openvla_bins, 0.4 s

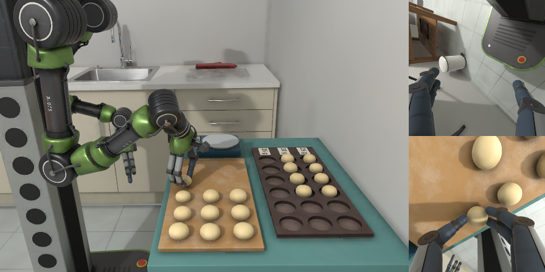R -56 118 934, 2 93 38, -51 34 -79, 30, tips 0 -24 145, 12 23 146, -12 23 146. L -296 160 1319, 21 93 -29, -22 33 92, 126, tips 0 75 145, 12 -74 147, -12 -74 147. Base. Camera 1351, -2 -93 -38

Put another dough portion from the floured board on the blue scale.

146 84 157 127 129 130 27 128 128 128 128 127 128 128 127 127 128 128 128 128 128 128 255 128 128 128 128 128 128 128 128 128 128 128 128
